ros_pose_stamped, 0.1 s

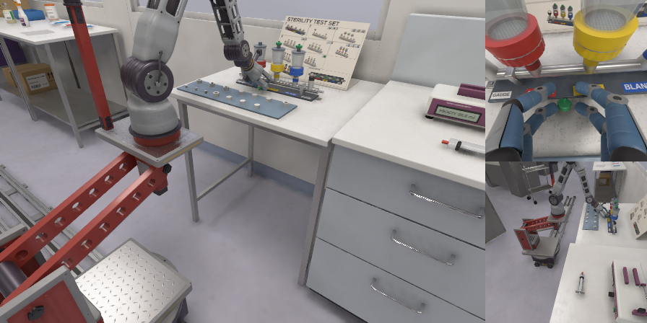R 839 -76 894, 72 0 -69, -3 -100 -4, 29, tips 19 -23 146, 18 22 146, -18 22 146, -18 -22 146. Base. Camera -243 -768 1316, 67 49 -55, 59 -80 0
pose: {position: {x: 0.8392, y: -0.0764, z: 0.8937}, orientation: {x: -0.919, y: 0.022, z: -0.394, w: 0.011}}
gripper: {position: 0.0289}
thumb: {thumb_x: 0.0185, thumb_y: -0.0232, thumb_z: 0.1461}
index: {index_x: 0.0184, index_y: 0.0217, index_z: 0.1457}
middle: {middle_x: -0.0184, middle_y: 0.0218, middle_z: 0.1455}
ring: {ring_x: -0.0184, ring_y: -0.0220, ring_z: 0.1456}
base: {forward: 0.0000, left: 0.0000, turn_left: 0.000}

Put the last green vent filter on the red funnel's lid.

pose: {position: {x: 0.8418, y: -0.0761, z: 0.8915}, orientation: {x: -0.918, y: 0.021, z: -0.395, w: 0.010}}
gripper: {position: 0.0345}
thumb: {thumb_x: 0.0185, thumb_y: -0.0246, thumb_z: 0.1472}
index: {index_x: 0.0184, index_y: 0.0250, index_z: 0.1471}
middle: {middle_x: -0.0184, middle_y: 0.0252, middle_z: 0.1469}
ring: {ring_x: -0.0184, ring_y: -0.0255, ring_z: 0.1469}
